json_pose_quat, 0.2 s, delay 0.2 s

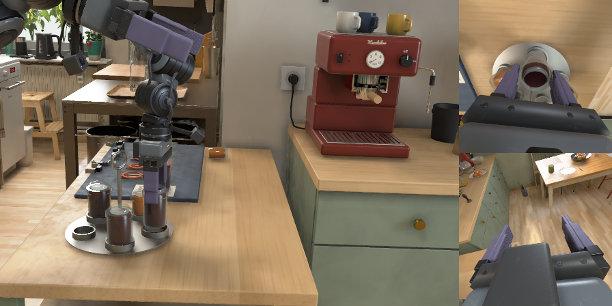R 526 -291 1249, 93 -9 -36, -10 -100 1, 94. L 440 100 901, -1 0 -100, -14 -99 0, 57. Base. Camera 568 -961 1302, 3 96 -28, 100 -1 4
{"right": {"position": [0.526, -0.291, 1.249], "rotation": [0.030, 0.824, -0.039, 0.565], "gripper": 0.094}, "left": {"position": [0.440, 0.100, 0.901], "rotation": [0.002, 0.998, -0.069, -0.003], "gripper": 0.057}, "base": [0.000, 0.000, 0.000]}

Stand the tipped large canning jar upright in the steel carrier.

{"left": {"position": [0.441, 0.099, 0.891], "rotation": [-0.001, 0.998, -0.068, 0.001], "gripper": 0.052}}
